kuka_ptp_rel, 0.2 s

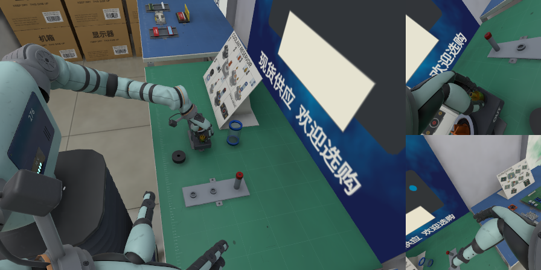R joints -3 93 54 129 -109 90 -89, 362 -302 529, 45 75 -48, 71 -63 -33, 81, tips 13 -10 103, 18 89 104, 3 90 105. L joints 29 41 -30 101 59 -77 41, 507 207 87, 0 1 -100, -93 36 0, 15, tips 14 -26 104, 20 -54 105, 5 -53 104. Torso joints 313. Base. Camera 352 -412 801, 17 65 -74, 98 -22 3

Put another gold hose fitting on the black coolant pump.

R: PTP_REL {A1 0.01, A2 0.01, A3 0.03, A4 0.07, A5 -0.01, A6 0.03, A7 0.06}
L: PTP_REL {A1 3.18, A2 2.90, A3 -1.22, A4 -6.48, A5 18.54, A6 5.15, A7 -29.21}
L: GRIP(0.2)
